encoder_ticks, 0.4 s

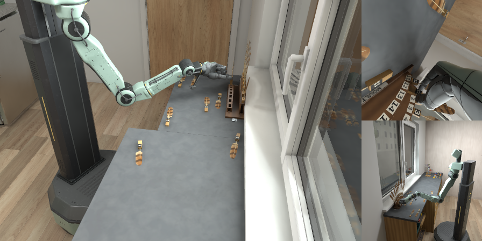R joints -49 20 96 16 -44 -109, 562 565 853, 90 38 -19, -42 88 -23, 1, tips 19 42 148, 21 72 150, 9 54 75, -14 51 67. Torso joints 484. Base. Camera 1212 -869 1643, -46 68 -57, 83 56 1
1492,2274,3138,2233,1549,805,1,19,42,148,21,72,150,9,54,75,-14,51,67,484,0,0,2048

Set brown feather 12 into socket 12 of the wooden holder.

1495,2271,3129,2238,1556,797,0,23,59,144,24,54,144,9,54,75,-14,51,68,484,0,0,2048
